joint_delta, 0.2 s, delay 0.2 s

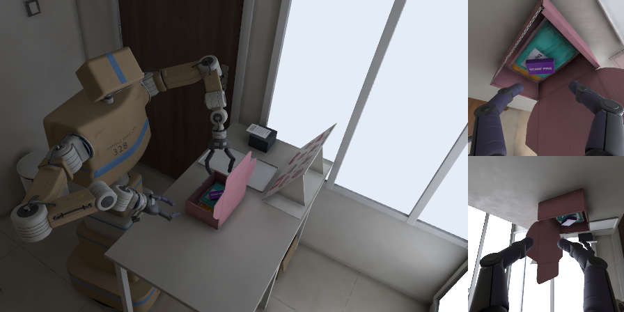R joints 111 72 -103 135 -39 -6 15, 411 -199 196, 51 60 -61, -76 65 1, 36, tips 0 -27 146, 0 25 146. L joints 116 29 -110 101 -50 10 21, 474 109 151, 25 -39 -88, 83 55 -1, 68, tips 0 42 146, 0 -42 147. Torso joints 421. Base. Camera 843 -1015 1297, -20 72 -66, 93 35 10

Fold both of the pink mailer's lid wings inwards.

R474406513365517534469511t500494500i500506500 L461758489464604649199474t500489500i500511500 B500500500
